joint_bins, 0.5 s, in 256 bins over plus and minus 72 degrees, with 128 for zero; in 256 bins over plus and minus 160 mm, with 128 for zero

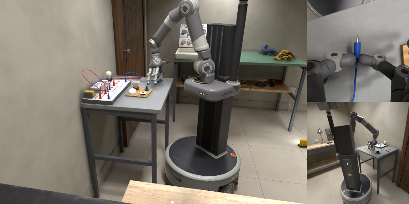R joints 30 13 -44 127 -1 68 -127, 205 -313 840, 4 24 -97, 92 37 13, 4, tips 0 -16 158, 30 99 174, 0 11 160, -30 100 174. Torso joints 607. Base. Camera 1254 1045 1396, -54 -74 -39, -80 59 -1

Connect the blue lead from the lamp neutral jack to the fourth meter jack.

116 127 122 113 114 148 188 0 128 128 128 128 126 129 128 128 128 128 128 128 128 128 128 128
